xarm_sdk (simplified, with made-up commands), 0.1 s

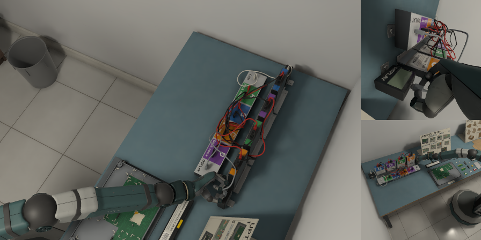R 922 64 87, 72 -49 -49, 58 82 3, 4, tips 19 32 107, 18 59 108, 6 44 65. Base. Camera 795 -310 1431, 2 45 -89, 98 -18 -7
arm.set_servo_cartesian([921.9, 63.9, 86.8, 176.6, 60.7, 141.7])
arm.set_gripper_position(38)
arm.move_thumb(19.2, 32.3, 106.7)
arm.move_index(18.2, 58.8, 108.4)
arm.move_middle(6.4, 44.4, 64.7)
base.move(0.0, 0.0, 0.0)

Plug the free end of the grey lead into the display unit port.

arm.set_servo_cartesian([921.7, 63.5, 87.8, 176.3, 59.5, 140.9])
arm.set_gripper_position(0)
arm.move_thumb(19.1, 35.4, 104.8)
arm.move_index(19.1, 53.8, 105.7)
arm.move_middle(6.4, 44.4, 64.8)
